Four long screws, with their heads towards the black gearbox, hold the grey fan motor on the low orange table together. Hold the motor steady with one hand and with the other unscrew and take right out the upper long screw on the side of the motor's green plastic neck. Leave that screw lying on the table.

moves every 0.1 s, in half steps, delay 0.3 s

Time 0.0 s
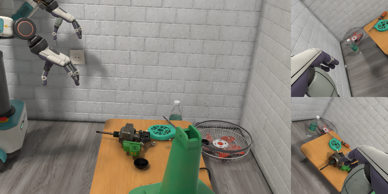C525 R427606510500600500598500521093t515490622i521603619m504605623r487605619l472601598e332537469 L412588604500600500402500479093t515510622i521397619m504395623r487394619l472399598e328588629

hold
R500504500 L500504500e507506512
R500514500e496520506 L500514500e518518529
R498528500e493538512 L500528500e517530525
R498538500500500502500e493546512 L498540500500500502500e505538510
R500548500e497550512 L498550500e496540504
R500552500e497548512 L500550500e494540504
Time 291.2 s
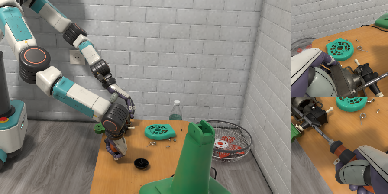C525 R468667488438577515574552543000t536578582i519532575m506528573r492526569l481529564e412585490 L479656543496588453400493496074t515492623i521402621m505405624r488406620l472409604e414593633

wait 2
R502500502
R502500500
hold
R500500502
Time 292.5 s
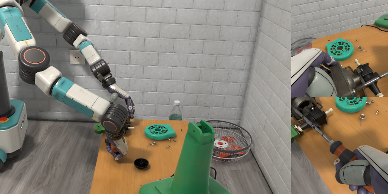C525 R469668488439577516575551543000t536578582i519532575m506528573r492526569l481529564e411585490 L479656543496588453400493496073t515492623i521403621m505405624r487406619l472409604e414593633

R500500500498498498500
R500500502
R500500504
R500502504500500500500
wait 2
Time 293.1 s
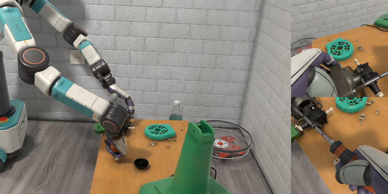C525 R469668488439578515575550543000t536578582i519532575m506528573r492526569l481529564e411585489 L479656543496588453400494496073t516492623i521403621m505405624r487406620l472409604e414593633

Lt501454486r500506500
hold
hold
Li500525502r500507501
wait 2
R500500502
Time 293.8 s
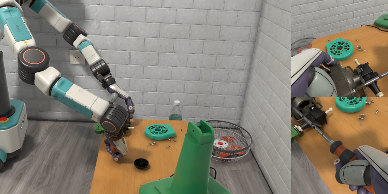C525 R468668488439578516575550543000t536578582i519532575m506528573r492526569l481529564e411585489 L478656543496588453400493496073t516492623i522403621m505405624r487406620l472409604e414593633

hold
hold
R500502504
hold
hold
R500500504
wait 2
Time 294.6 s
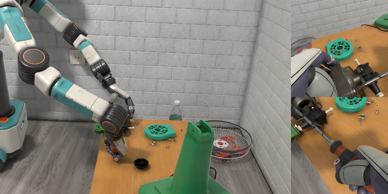C525 R468668488439578516575550543000t536578582i519532575m506528573r492526569l481529564e411585489 L479656543496588453400493496073t516492623i522403621m505405624r488406620l472409604e414593633

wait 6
Lt500455486m500519499r500507501
hold
R500496500498498504500
R498494498498498508500
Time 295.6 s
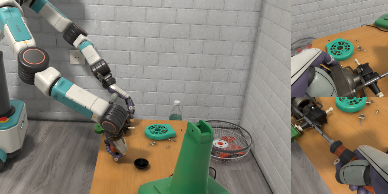C525 R468668488439578516575550543000t536578582i519532575m506528573r492526569l481529564e411585489 L479656543496588453400493496073t516492623i522403621m505405624r488406620l472409604e414593633

R498494496498498508500
R498496494
hold
hold
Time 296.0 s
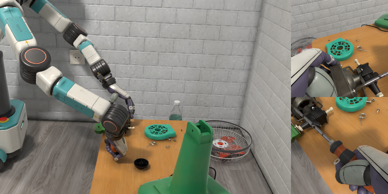C525 R468667488436575515573553543000t536578582i519532575m506528573r492526569l481529564e413585491 L479656543496588453400493496073t515492623i522403621m505405624r488406620l472409604e414593633

hold
hold
hold
hold
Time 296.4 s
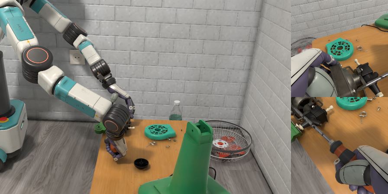C525 R468667487435575515572554543000t536578582i519532575m506528573r492526569l481529564e413585491 L479656543496588453400493496073t515492623i522403621m505405624r488406620l472409604e414593633

hold
R504500502
R506502502500500496500
R504502504
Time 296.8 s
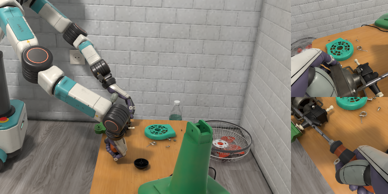C525 R468667487435575514572554543000t536578582i519532575m506528573r492526569l481529564e413585491 L479656543496588453400493496073t516492623i522403621m505405624r488406620l472409604e414593633

R500500504500500496500
R502500506502500494500
R502500504502500494500
hold
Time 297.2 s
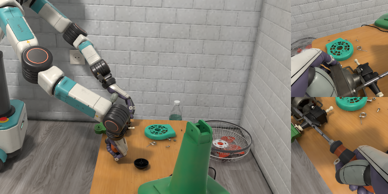C525 R469668488437576514573553543000t536578582i519532575m506528573r492526569l481529564e413585491 L479656543496588453400493496073t516492623i522403621m505405624r488406620l472409604e414593633

hold
hold
R504502504501500488500
R508504504501500474500
R514504507502500460500e440496459
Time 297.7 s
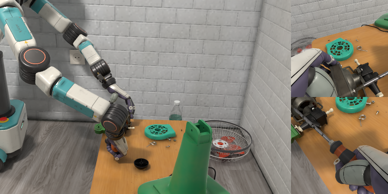C525 R469668488439578515575550543000t536578582i519532575m506528573r492526569l481529564e411585490 L479656543496588453400493496073t515492623i522403621m505405624r488406620l472409604e414593633

R520504507503500448500
R522502505505500442500
R522498505505500442500
R522496505503500442500
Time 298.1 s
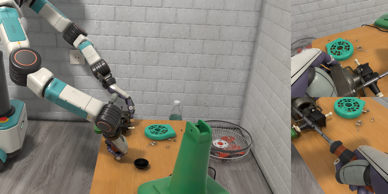C525 R471669489454587516583536544000t536578582i519532575m506528573r492526569l481529564e403585484 L479656543496588453400493496073t515492623i522403621m505405624r488406620l472409604e414593633

R522494505503500440500
R522494505505500440500
R520492505505500442500
R518490503503502442500
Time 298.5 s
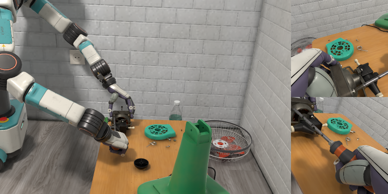C525 R478669490494598520589496545000t536578582i519532575m506528573r492526569l481529564e389588480 L479656543496588453400493496073t515492623i522403621m505405624r488405620l472409604e414593634

R516488503503502442500
R514486503503502442500
R514484503505502440500
R512482503505500442500
